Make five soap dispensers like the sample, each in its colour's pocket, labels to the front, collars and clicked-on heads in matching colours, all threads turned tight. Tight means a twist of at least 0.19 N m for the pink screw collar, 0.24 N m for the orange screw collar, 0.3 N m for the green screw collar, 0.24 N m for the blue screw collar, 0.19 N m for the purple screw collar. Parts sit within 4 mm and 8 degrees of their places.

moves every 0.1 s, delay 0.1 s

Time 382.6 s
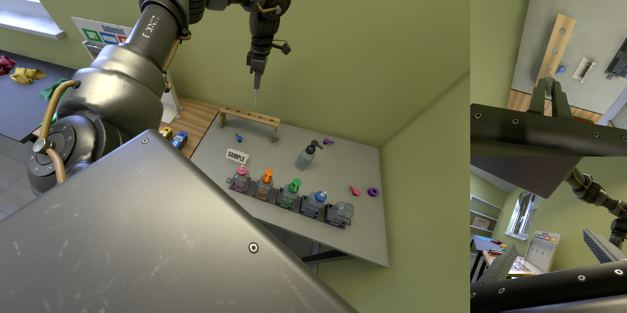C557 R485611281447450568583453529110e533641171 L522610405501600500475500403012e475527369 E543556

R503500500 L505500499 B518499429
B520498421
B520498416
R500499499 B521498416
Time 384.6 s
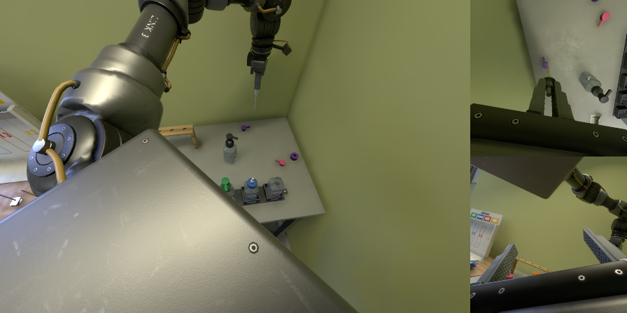C557 R485611281447450568583453530110e532641171 L523610404500600500476500403012e474527369 E543556

L511500446500486500500e488492500
L512501435500483500500e492489498
L513501431499482500500e500487496
L514502429499481500500e506490496
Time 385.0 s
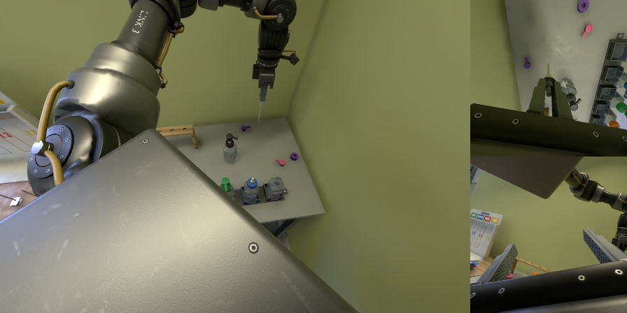C557 R485611281447450568583453530110e532641171 L527611384500600501494501400012e470524369 E543556

L514501429499481500500
L514502428499481500500
L514502429499482500500
L514502429499482500500e532497491
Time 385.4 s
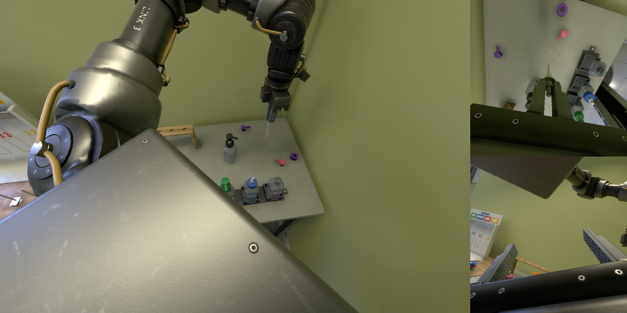C557 R485611281447450568583453530110e532641171 L532611354500600500521500402012e476522367 E543556

L514501430500482500500e539487484
L514501431500481500500e544484479
L513501435499483500500
L510501449499486500500
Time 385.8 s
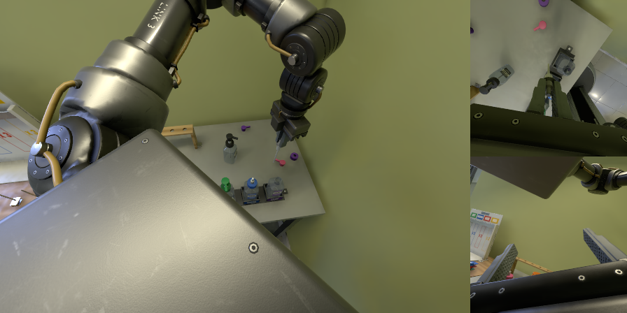C557 R485611281447450568583453530110e532641171 L537612332500600501541501409012e488518362 E543556

L507501465499491500500
L503501484
L501500494499498500500
hold
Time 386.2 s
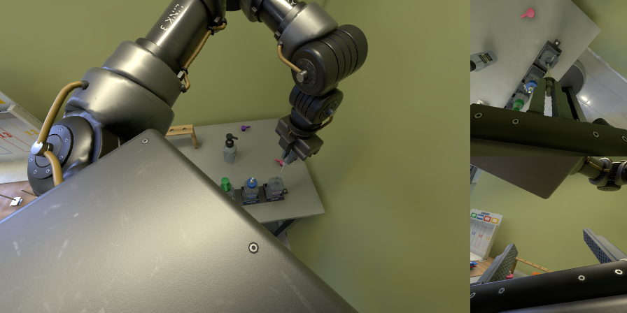C557 R485611281447450568583453530110e532641171 L539612319500600500550500414012e498517357 E543556

hold
hold
L500508499
L500518499
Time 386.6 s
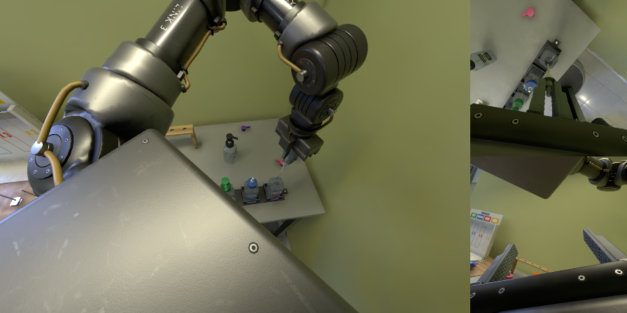C557 R485611281447450568583453530110e532641171 L539612319500600500551500414012e498517357 E543556

L500529499
L500535500
L500539500
L499540500e511529501
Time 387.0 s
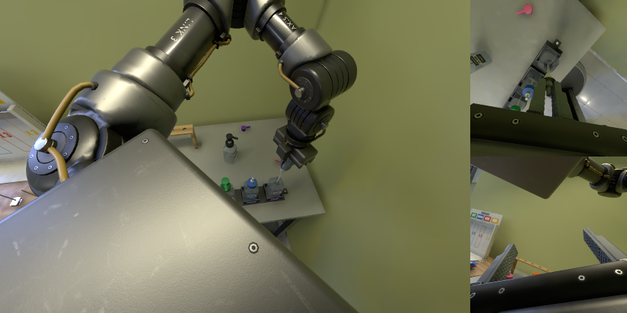C557 R485611281447450568583453530110e532641171 L539623319500600500551500414012e501525358 E543556

L500539500
L500536500
L500529499
L500522500
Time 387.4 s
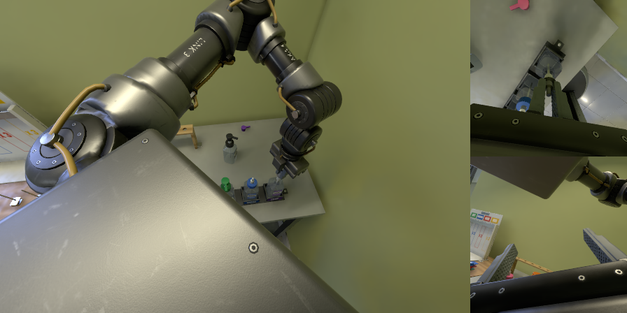C557 R485611281447450568583453530110e532641171 L539637319500600500551500414012e505536359 E543556

L499516500
L500513500
L500508499
hold
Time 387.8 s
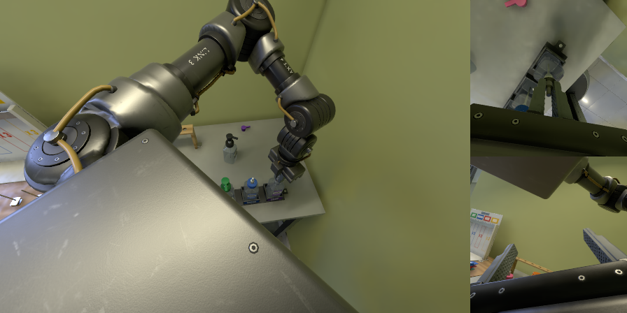C557 R485611281447450568583453530110e532641171 L539644319500600500551500414012e506542359 E543556

hold
L500500500500500500514
hold
hold
hold
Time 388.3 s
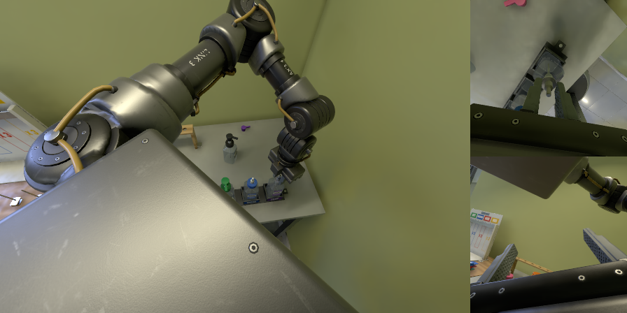C557 R485611281447450568583453530110e532641171 L539644319500600500551500414026e506543359 E543556

L500500500
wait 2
L500489500
L500477500
L501462501501498500500
L502457504501495501528
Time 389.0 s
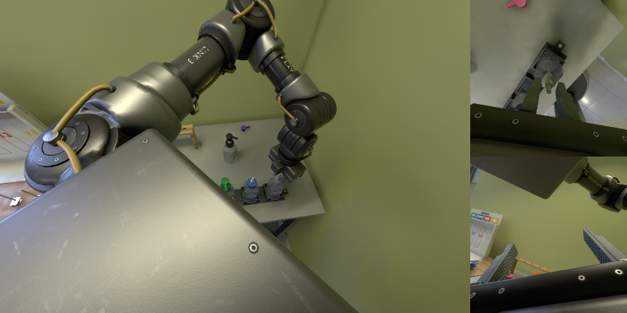C557 R485611281447450568583453530110e532641171 L539640319500600500551500414026e505540359 E543556

L508467511500484500500e492471498
L514487520500472500500e493489502
L521511530499459500500
L525527536499450501500
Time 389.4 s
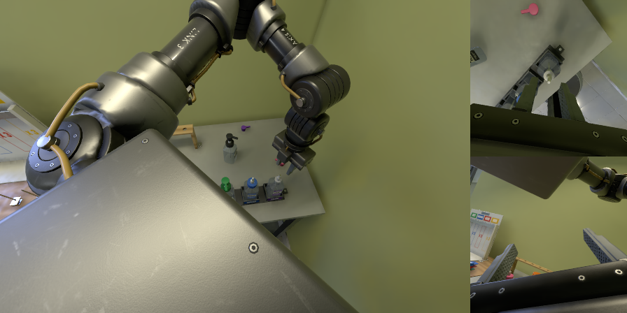C557 R485610281447450568583453529110e532641171 L542628323500600501566500425043e502530359 E543556

L527537540500445500500
L528540541501443500500
L527540540501443500500
L528540540501443500500e512537493
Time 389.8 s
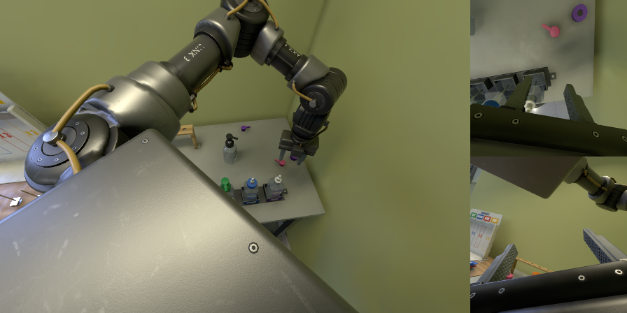C557 R485611281447450568583453530110e532641171 L551640337499600500598500482054e503542360 E543556

L528540540501443500500e515537490
L529540540501444499500e518539487
L527540539501444499500e520542483
L526537537501447499500e525540477
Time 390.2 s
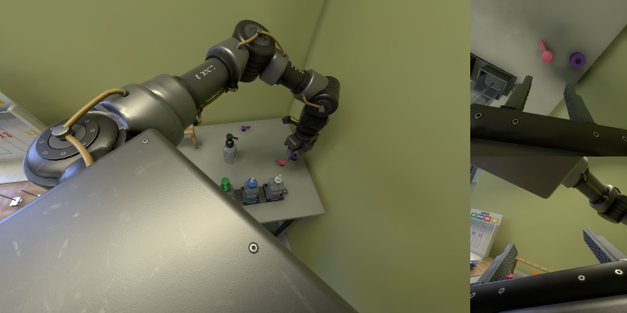C557 R485611281447450568583453530110e532641171 L562655352499600499585501553054e509556357 E543556

L521530529501457500500
L515521520501471500500
L508510510501485500500
L503504504
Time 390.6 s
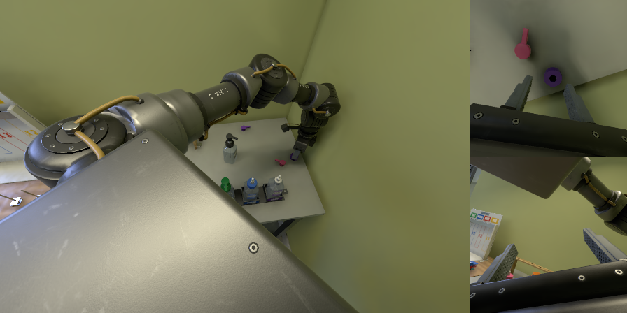C557 R485611281447450568583453530110e531641171 L569666363499600499542501591054e518569348 E543556

hold
hold
hold
L500512500
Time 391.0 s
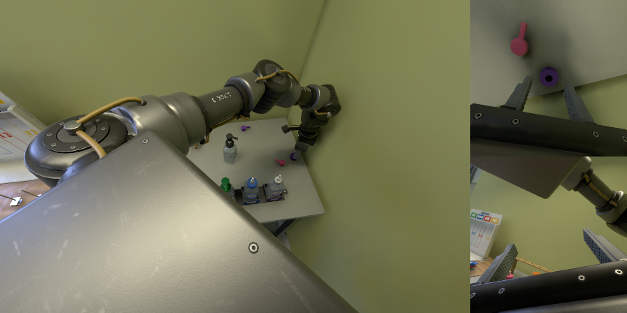C557 R485611281447450568583453530110e532641171 L570667364500600500538500593054e519571347 E543556

L500523500
L499527500
L501521500500500499476
L500512501
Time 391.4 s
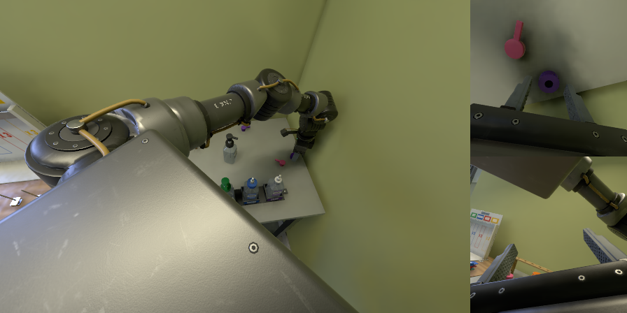C557 R485611281447450568583453530110e532641171 L570674364499600500538501593054e521575344 E543556

hold
L500500500
hold
hold
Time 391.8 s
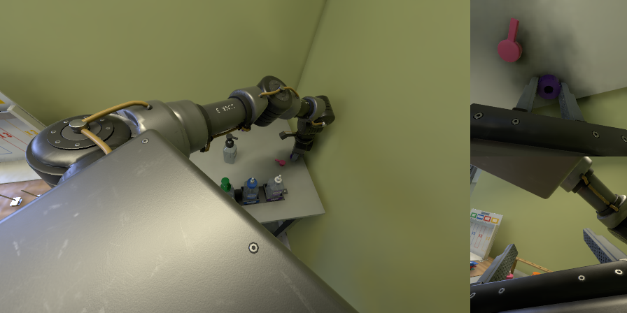C557 R485611281447450568583453530110e532641171 L570677365500600500538500593034e521578342 E543556

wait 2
L499490499
L498478497500499500500
L494462491500496500500
L488452484500493500500
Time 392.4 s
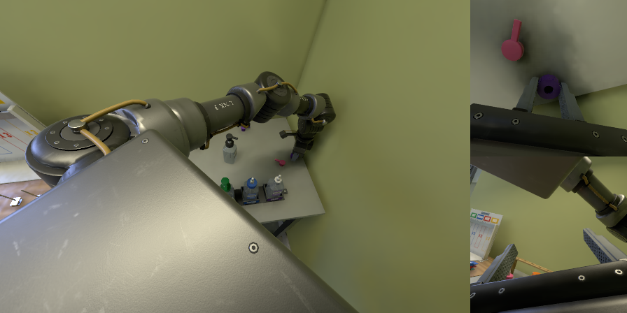C557 R485611281447450568583453530110e531641171 L570674364500600500537500593034e519575345 E543556

L482445474500489500500e471461533
L476444466500486500500e472454529
L471446457499483501500e477450522
L467451452499481501500e480450516
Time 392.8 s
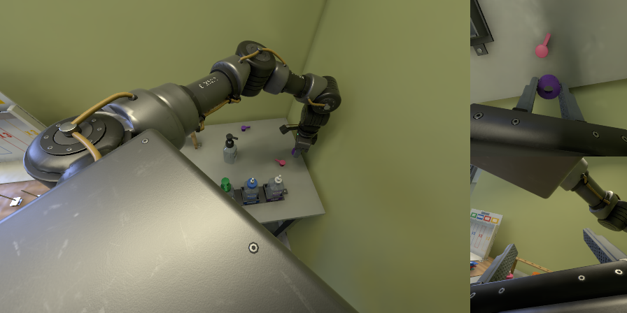C557 R485611281447450568583453530110e532641171 L565655356501600501525499597034e509561357 E543556

L465452450499479501500e483450510
L464455449499479501500e487451505
L464458450499479501500e492457500
L467465452499480501500e496464497
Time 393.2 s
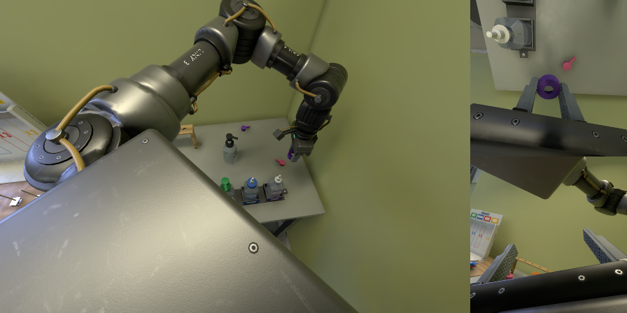C557 R485610281447450568583453530110e532641171 L552636338501600501500499600034e502542362 E543556

L471480458499483501500
L477496466499486501500
L485512479499491501500
L492520489499495501500
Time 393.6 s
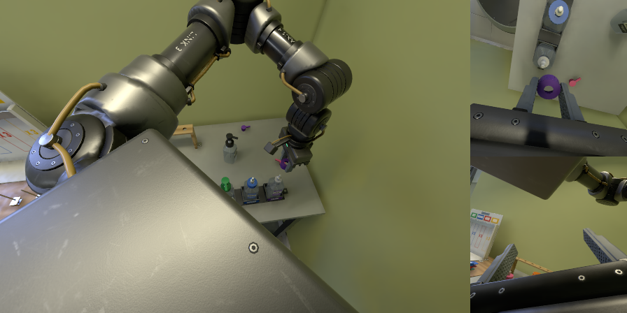C557 R485610281447450568583453529110e532641171 L541627322501600501478499598034e501534361 E543556

L497516496
hold
hold
hold
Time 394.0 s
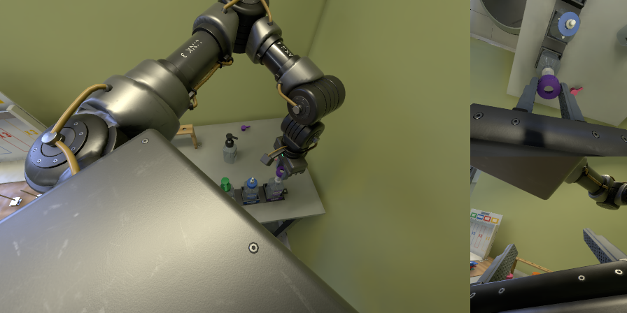C557 R485610281447450568583453530110e531641171 L539632319500600500474500596034e503538360 E543556

hold
L500508500
L501516499
L500524499
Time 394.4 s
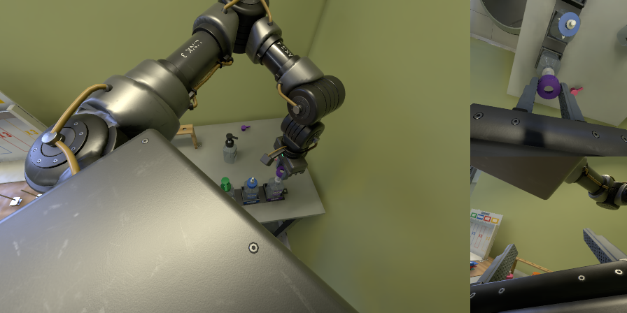C557 R485610281447450568583453530110e532641171 L539633319500600500474500596034e503539361 E543556

L501525500
L500521500
L500515500
L500507500
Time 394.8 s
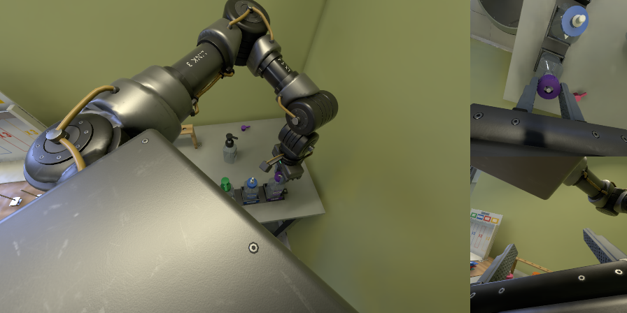C557 R485610281447450568583453530110e531641171 L539642319500600500474500596034e504546360 E543556

L500503500
L500501500
L500502500
L500504500
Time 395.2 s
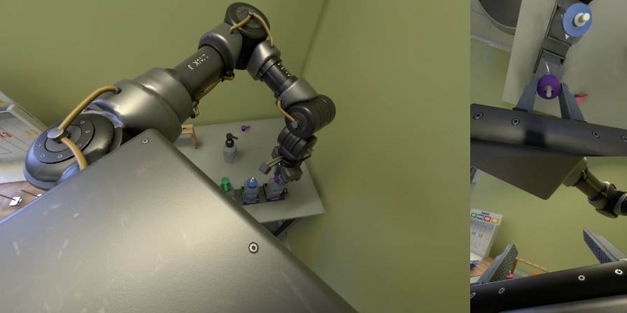C557 R485610281447450568583453529110e532641171 L539644319500600500474500596034e504548361 E543556

L500504500
L500503500
hold
hold
L500501500500518500500
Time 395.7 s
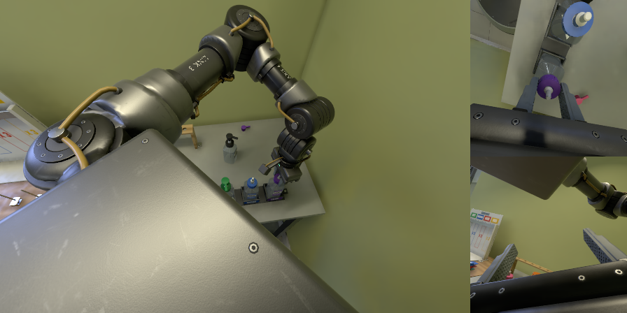C557 R485610281447450568583453529110e532641171 L539645319500600500474500596034e504549361 E543556

L500501500500537500500e503493498
L500501500500553500500
L500501500500559500500
L500501500500562500500
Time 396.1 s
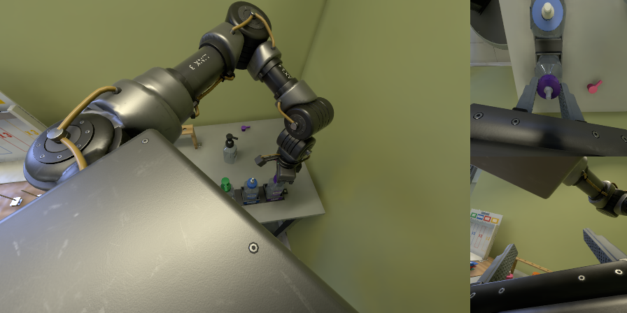C557 R485611281447450568583453529110e532641171 L539646319500600500521500598034e505547360 E543556

L500501500500563500500e504492497
L500501500500564500500
L501501500500563500500
L501501500500563500500
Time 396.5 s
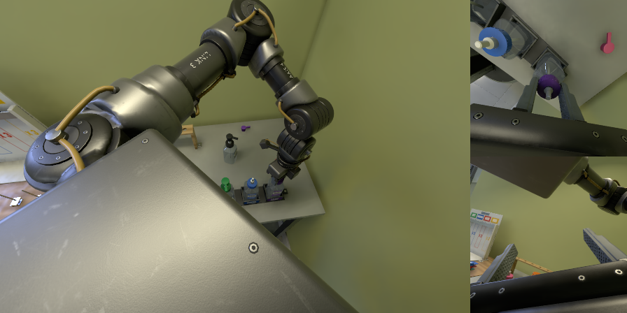C557 R485611281447450568583453529110e532641171 L539646319500600500586500552034e506545359 E543556

L500501500500563500500
L500501500500564499500e504494496
L500501500500563499500
L501501500500563500500
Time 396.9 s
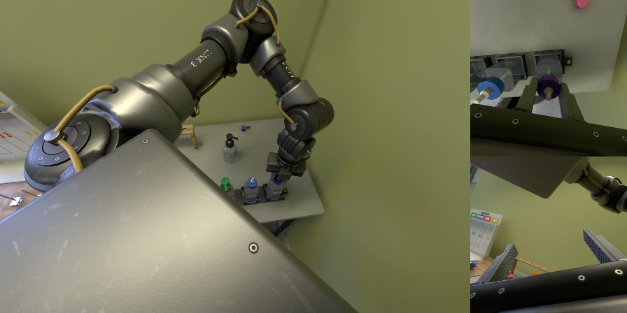C557 R485611281447450568583453530110e532641171 L539646319500600500596500473034e507543359 E543556

L501501500500563500500e504492497
L501501500500563500500
L501501500500563499500
L501501500500563499500
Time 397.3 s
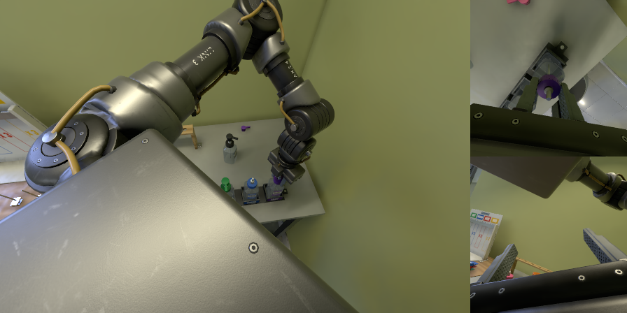C557 R485611281447450568583453529110e532641171 L539646319499600500547501412034e509540357 E543556

L501501500500563500500e503493497
L501501500500563500500
L501501500500563500500e499501501
L500501500499563500500
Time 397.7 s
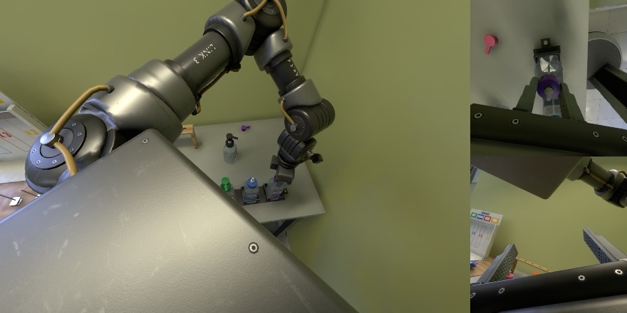C557 R485610281447450568583453530110e532641171 L539645319500600501467500406034e510537356 E543556

L500501500499563500500
L500501500499563500500
L501501499500563500500
L501501499500563500500e498504503
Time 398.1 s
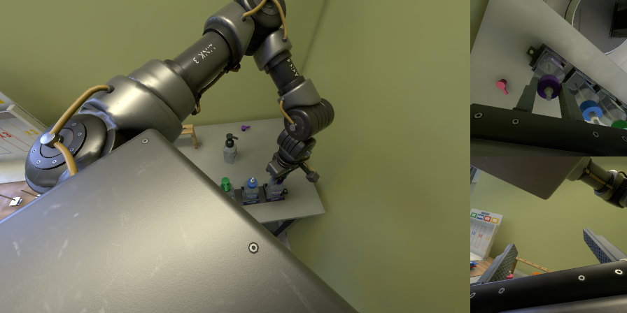C557 R485610281447450568583453530110e532641171 L539646319500600500409500459034e510537356 E543556

L500501499499562500500
L500501500499558500500
L500501500499551500500
L500501500500533500500
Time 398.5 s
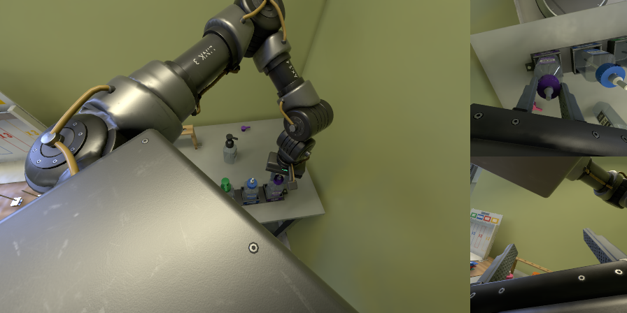C557 R485611281447450568583453530110e532641171 L539646319500600500406500535034e509538356 E543556

L501501500500515500500
hold
hold
hold
L500500500500500500500 B500500500
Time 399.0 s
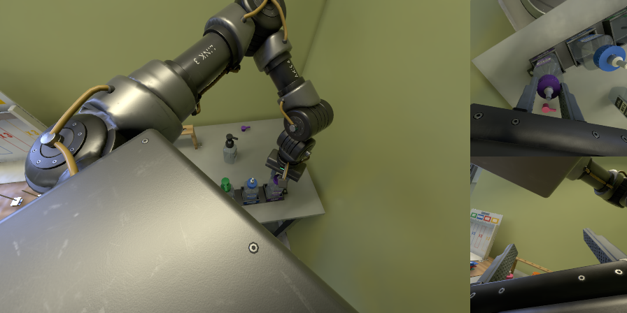C557 R485611281447450568583453530110e532641171 L539646319500600500416500554034e510538356 E543556

hold
hold
hold
L500500500500500500510
L500500500500500500507
